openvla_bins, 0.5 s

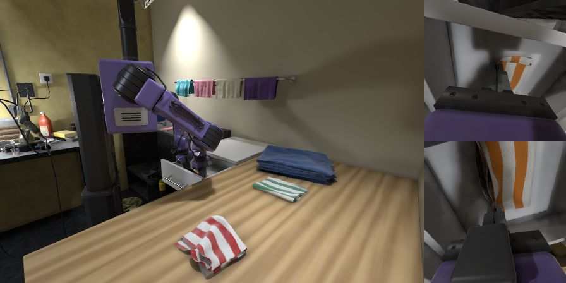R -53 208 1115, 9 90 43, 68 -37 63, 7. L -152 185 1202, 16 92 35, 68 -37 64, 6. Base. Camera 1230, 1 -97 -26

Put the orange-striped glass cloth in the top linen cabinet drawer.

127 129 127 128 128 128 11 127 129 128 128 128 128 1 128 128 128
